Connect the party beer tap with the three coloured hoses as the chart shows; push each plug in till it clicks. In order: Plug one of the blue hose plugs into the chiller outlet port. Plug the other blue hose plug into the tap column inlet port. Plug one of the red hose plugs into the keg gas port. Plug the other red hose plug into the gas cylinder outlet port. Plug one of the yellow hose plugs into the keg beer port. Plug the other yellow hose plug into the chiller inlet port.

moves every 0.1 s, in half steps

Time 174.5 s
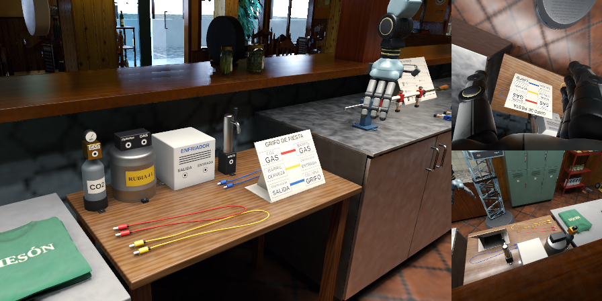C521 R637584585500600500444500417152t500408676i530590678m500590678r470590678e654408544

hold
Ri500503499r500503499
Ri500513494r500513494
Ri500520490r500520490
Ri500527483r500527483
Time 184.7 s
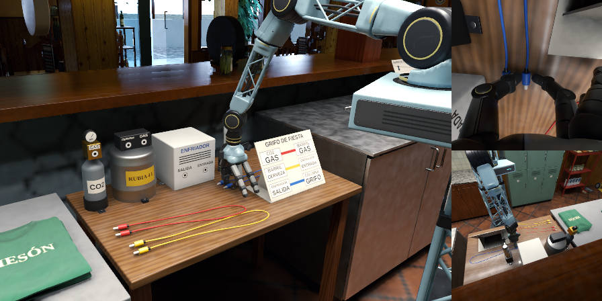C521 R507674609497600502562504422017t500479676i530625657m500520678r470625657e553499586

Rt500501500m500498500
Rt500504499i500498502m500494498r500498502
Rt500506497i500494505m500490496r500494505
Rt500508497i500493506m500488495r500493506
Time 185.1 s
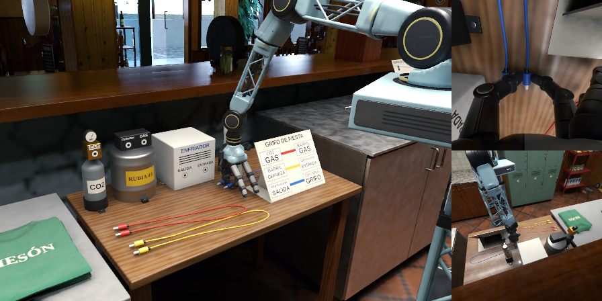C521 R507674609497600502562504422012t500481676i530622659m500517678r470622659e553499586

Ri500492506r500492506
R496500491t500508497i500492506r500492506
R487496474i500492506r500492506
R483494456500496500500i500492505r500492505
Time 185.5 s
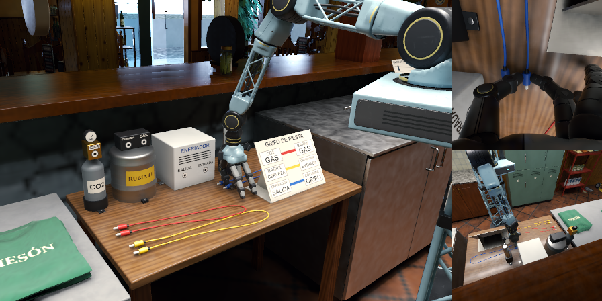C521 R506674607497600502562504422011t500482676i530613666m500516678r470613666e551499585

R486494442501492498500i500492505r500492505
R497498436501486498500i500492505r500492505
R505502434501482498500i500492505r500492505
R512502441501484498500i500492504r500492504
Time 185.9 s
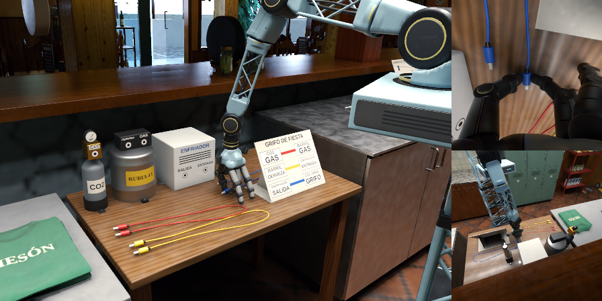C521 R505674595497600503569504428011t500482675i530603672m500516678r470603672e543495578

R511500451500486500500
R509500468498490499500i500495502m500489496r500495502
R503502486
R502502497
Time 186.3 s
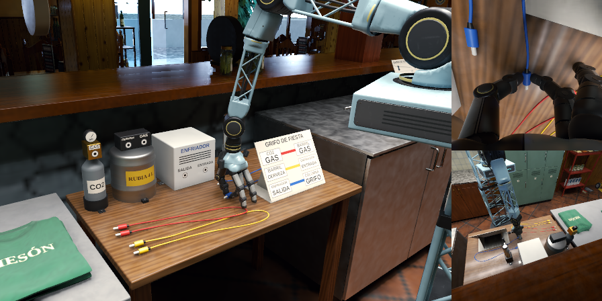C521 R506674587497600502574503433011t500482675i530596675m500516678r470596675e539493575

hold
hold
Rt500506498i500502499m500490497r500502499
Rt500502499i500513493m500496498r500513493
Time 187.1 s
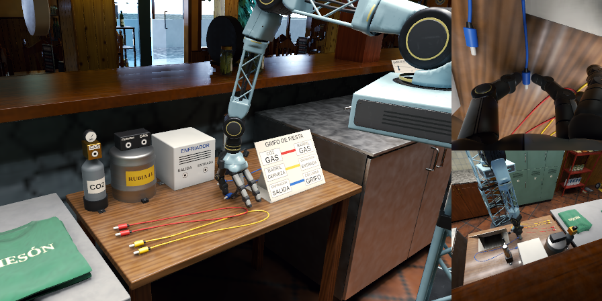C521 R506674587497600502574504433019t500478676i530619661m500520678r470619661e538493574

hold
Ri500501499
R500490500
R499472502
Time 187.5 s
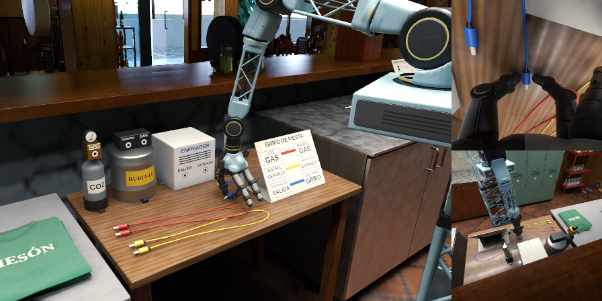C521 R506673587497600502574504433021t500477676i530625657m500521678r470624657e538492574

R498454515502506501500e507458495
R500446537504516505500
R501458560506524506500
R501478585507528508500
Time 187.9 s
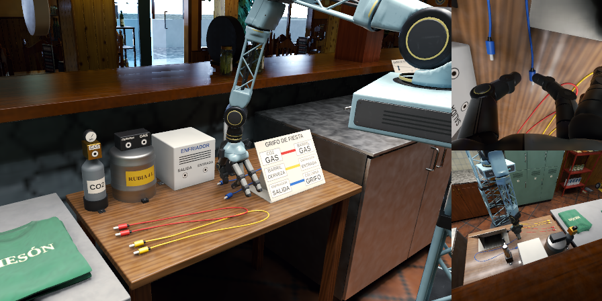C521 R506664594495600506567507426021t500477676i530625657m500521678r470625657e541484574

R498496595507528508500
R495502591507526508500
R489504574506518506500
R484504553
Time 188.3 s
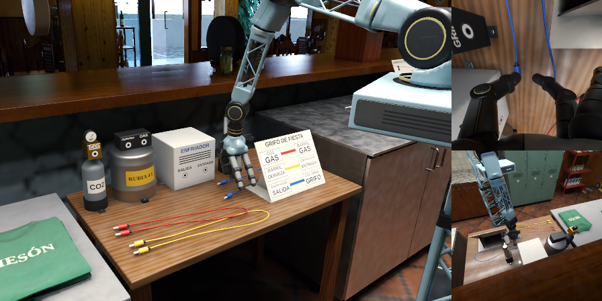C521 R505664613492599511552514416021t500477676i530625657m500521678r470625657e546487579

R484504532
R492502514
hold
hold
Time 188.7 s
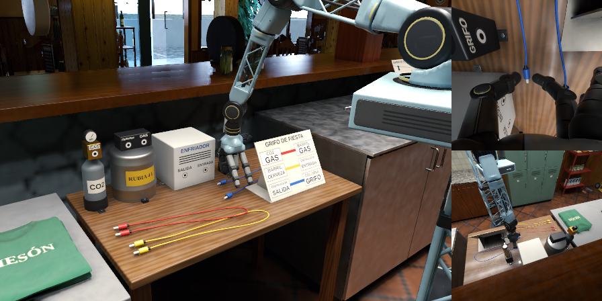C521 R503664617491599512552514416021t500477676i530625657m500521678r470625657e548490581

hold
R496514503498494503500
R493530505494488506500
R494536506493488508500
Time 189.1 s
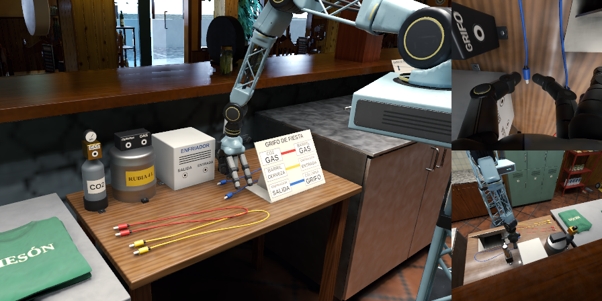C521 R502667617489599510555514418021t500477676i530625657m500521678r470625657e551493584

R495530504492490510500
R498522499
R503518499496498503500
R507510492497498498500
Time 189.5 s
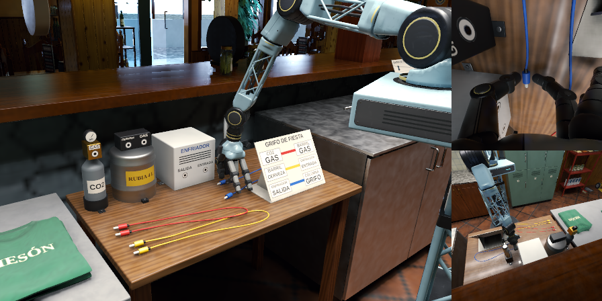C521 R501672617485599505558513420021t500477676i530625657m500521678r470625657e558500590

R512506486496498495500
R513500480498496492500
R513502480498494487500
R507504483499490486500
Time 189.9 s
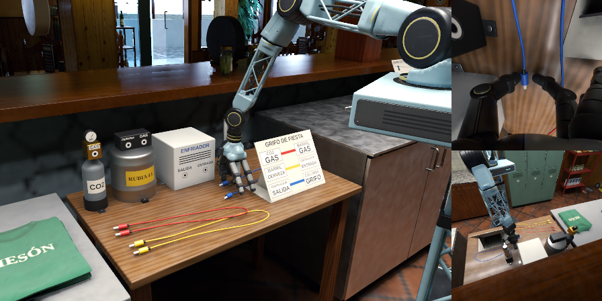C521 R504673614491600503561508421021t500476676i530625657m500521678r470625657e557500589

R506506490498488487500
R502510497498492492500
R500512500
hold
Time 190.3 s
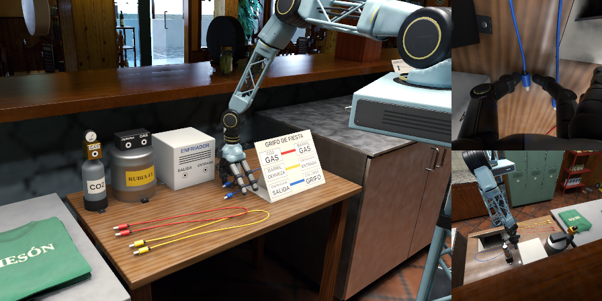C521 R505674613497600501566503425021t500477676i530625657m500521677r470625657e556502589

R499506502
Rt500503499i500498502m500496499r500498502
Rt500506498i500493506m500492498r500493506
R499506502500496500500t500507498i500493506m500490497r500493506
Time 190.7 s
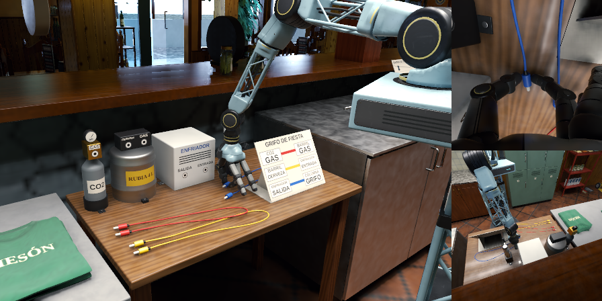C521 R505675613497600501566503425015t500479675i530621660m500517676r470621660e556503589

R501504498500482500500i500492506r500492506
R501502498500472500500t500506499i500492506r500492506e509502505
R501502498500478500500t500504499i500492506m500495499r500492506
Rt500503500i500492505m500497500r500492505
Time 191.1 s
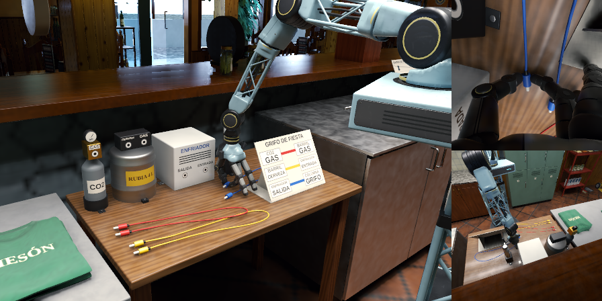C521 R505675613496600501576504435013t500480674i530611667m500517676r470611667e557503589

Rt500501500i500492505m500498500r500492505
Rt500500501m500500501r500494504
Rt500501500i500499501m500499500r500499501
Rt500504499i500499501m500494498r500499500
Rt500505498i500496502m500492497r500497501
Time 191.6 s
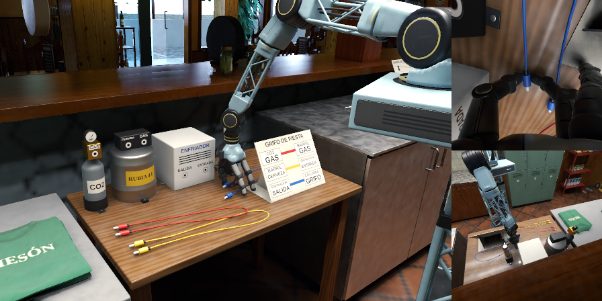C521 R505674613496600501576504435014t500480675i530606671m500517677r470605671e557503590

Rt500506498m500491497r500495503
Ri500495502r500493504
Ri500494503r500493503
Rt500506498i500494503r500496502
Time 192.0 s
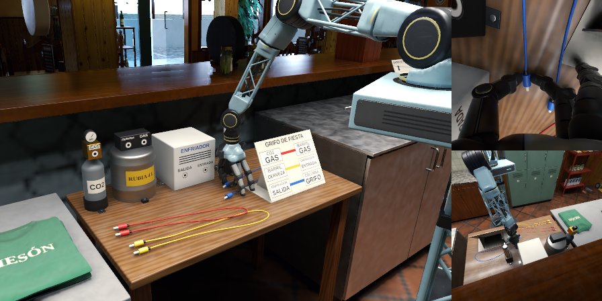C521 R505675613497600501576503435012t500480675i530601673m500516676r470598675e557503590

Rt500505499i500496502m500494498
R500502500t500502500i500499500m500498500r500502499
R500500500500498500500t500499500i500501499m500501500r500502499
R500498500500496500500i500502499
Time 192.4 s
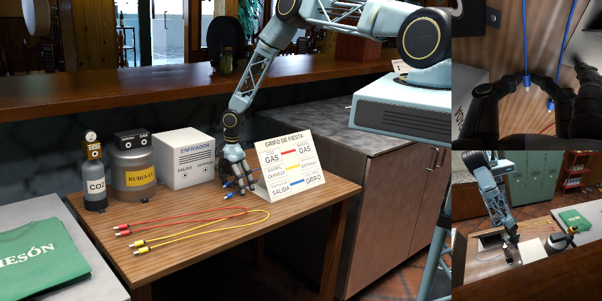C521 R505674613497600501577503436015t500479675i530600673m500517677r470598675e557503590

R500496500500492500500t500499500m500501500
R500498500500482500500t500499500e519502511
R500498500500474500500e532512520
R502502501500478500500i500501499m500501500r500502499
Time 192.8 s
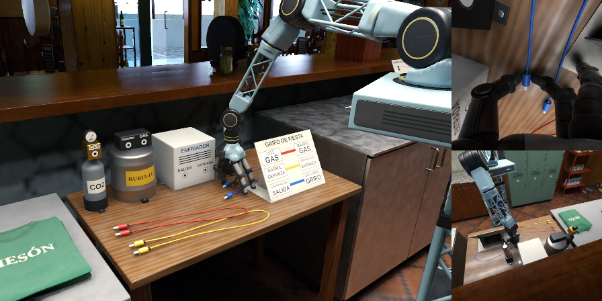C521 R505674613497600501585503447016t500478675i530602673m500518677r470599675e561504592

R500504500499486502500t500499500i500509495m500502500r500511494e523516515
Rt500498500i500513493r500515491
R500502500500498500500i500513491m500503501r500516489
R500502500i500509493r500511492
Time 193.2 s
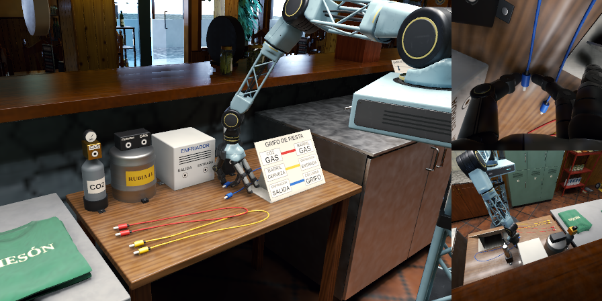C521 R505674613497600500587503451019t500477675i530615665m500519677r470615665e563505593

Ri500505496
Rt500499501i500508494
Ri500508493m500503501
Rt500498501i500504496
Rt500500501i500506495m500502502r500506495
